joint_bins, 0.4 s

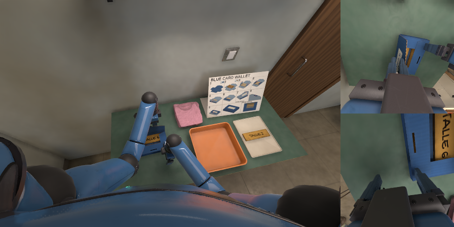R joints -40 -2 95 8 -88 -67, 338 43 38, -2 17 -99, 96 28 3, 93. L joints -10 15 92 2 -111 -61, 498 130 136, -8 -3 -100, -95 -31 8, 11. Torso joints 797. Base. Camera 98 4 889, 54 4 -84, 7 -100 0

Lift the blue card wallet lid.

128 128 128 128 128 128 254 142 168 76 134 126 116 30 128 128 128 128
